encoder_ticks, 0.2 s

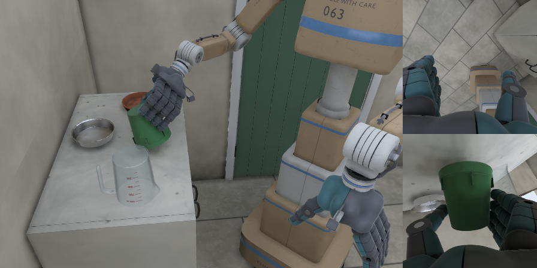R joints 0 35 103 25 -44 -52, 606 -425 1032, 84 -1 -54, 25 89 37, 98, tips 0 -66 180, 43 59 184, 14 59 184, -14 59 184, -43 59 184. L joints 49 12 53 14 -100 96, 654 241 991, 0 0 -100, 0 -100 0, 156, tips 0 97 180, 43 -93 183, 14 -93 183, -14 -93 183, -43 -93 183. Torso joints 692. Camera 1211 296 1626, -63 -51 -59, -63 78 0
2047,2443,3220,2332,1551,1459,98,0,-66,180,43,59,184,14,59,184,-14,59,184,-43,59,184,2603,2185,2648,2206,912,3146,156,0,97,180,43,-93,183,14,-93,183,-14,-93,183,-43,-93,183,692

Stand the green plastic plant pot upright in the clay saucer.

2063,2486,3208,2385,1521,1553,84,0,-56,181,43,55,184,14,55,184,-14,55,184,-43,55,184,2602,2186,2649,2207,911,3146,156,0,97,180,43,-93,183,14,-93,183,-14,-93,183,-43,-93,183,692
